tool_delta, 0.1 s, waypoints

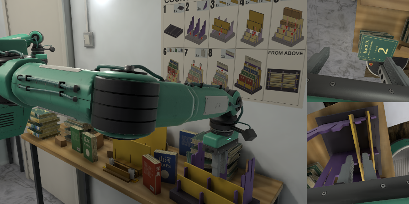R 190 369 665, -1 100 1, -74 0 -67, 19. L -637 186 1415, 1 100 1, 73 0 -69, 110. Base. Camera 1283, 0 24 97, 100 1 0

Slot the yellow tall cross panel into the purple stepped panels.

R485500462499500500502 L500500500500499500500 B500500500
